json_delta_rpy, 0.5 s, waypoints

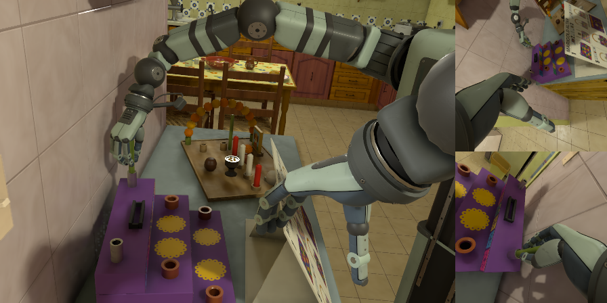R 603 -367 206, -6 -6 -100, 78 62 -9, 6, tips 12 28 104, 17 47 105, 3 48 104, -11 44 102. L 545 205 378, 0 -1 -100, -28 96 -1, 81, tips 13 10 103, 18 -89 104, 3 -89 105, -11 -90 102. Base. Camera 770 446 614, -41 -81 -41, -91 41 8

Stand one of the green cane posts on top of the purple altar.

{"right": {"position": {"x": 0.0, "y": -1.2, "z": -15.5}, "rotation": {"roll": 0.1, "pitch": 0.0, "yaw": -0.1}, "grip": 0.00, "thumb": {"thumb_x": 1.2, "thumb_y": 11.2, "thumb_z": -3.1}, "index": {"index_x": -0.4, "index_y": -4.9, "index_z": -1.7}, "middle": {"middle_x": 0.2, "middle_y": -0.6, "middle_z": -0.5}, "ring": {"ring_x": 0.0, "ring_y": 0.3, "ring_z": 0.0}}, "left": {"position": {"x": 1.3, "y": -0.3, "z": -0.5}, "rotation": {"roll": 0.0, "pitch": 0.1, "yaw": 0.0}}, "base": {"forward": 0.0, "left": -0.1, "turn_left": 0.0}}
